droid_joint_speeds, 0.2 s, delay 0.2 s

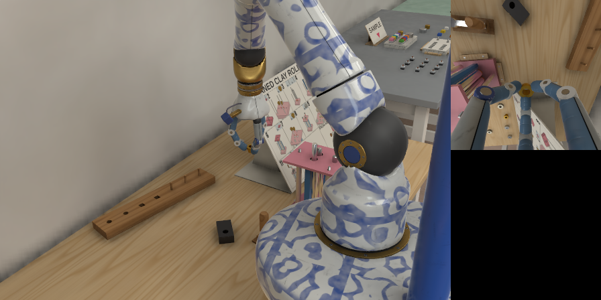R joints 19 37 -29 109 27 39 -20, 391 -303 182, 2 -3 -100, 71 -70 3, 18, tips 0 -17 146, 15 9 146, -15 8 147. Torso joints 585. Base. Camera -45 716 785, 39 -78 -48, -90 -42 -5

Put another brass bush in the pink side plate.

[0.43, -0.58, 0.17, 0.37, -0.50, 0.10, -1.46, 0.98, 0.000, 0.000, 0.000, 0.000, 0.000, 0.000, 0.000, 0.000, 0.000, 0.000, 0.000, 0.000, 0.00]
